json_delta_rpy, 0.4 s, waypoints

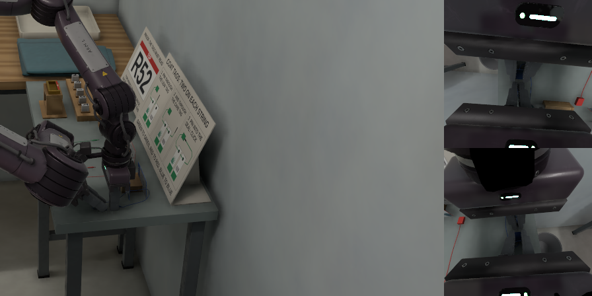R 471 33 17, 71 0 -71, 1 -100 0, 13. L 503 32 13, 1 0 -100, -1 100 0, 3. Base. Camera 195 -1424 1050, 31 81 -50, 95 -29 12

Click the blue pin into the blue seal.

{"right": {"position": {"x": 0.3, "y": -0.4, "z": -0.8}, "grip": 0.00}, "left": {"position": {"x": 0.0, "y": -0.1, "z": 0.2}, "rotation": {"roll": 0.1, "pitch": 0.0, "yaw": 0.5}, "grip": 0.11}, "base": {"forward": -0.3, "left": -0.4, "turn_left": 0.0}}
